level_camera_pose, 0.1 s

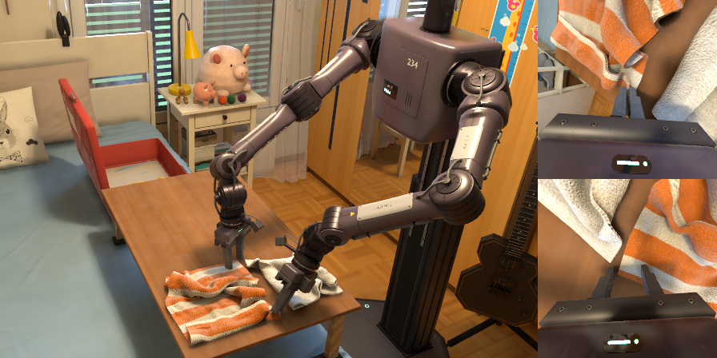R -34 971 1244, 7 100 -4, -53 0 -85, 44. L 85 962 1048, -44 85 -29, 57 51 64, 4. Base. Camera 1751, 3 49 87, 100 -6 0
R492743561507600496447500415044 L521741512456585471557551564004 B500500500

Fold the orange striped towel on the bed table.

L521741512456585471557552564006
